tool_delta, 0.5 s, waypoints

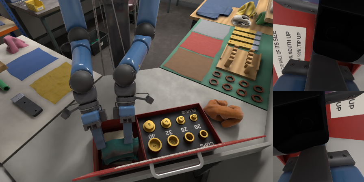R -132 504 179, 24 70 -67, 14 -71 -69, 4. L -39 503 197, 4 70 -71, -14 71 69, 4. Base. Camera 625, -1 77 64, 100 2 0

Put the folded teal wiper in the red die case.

R500464497519500502501 L500537497481500498502 B500500500
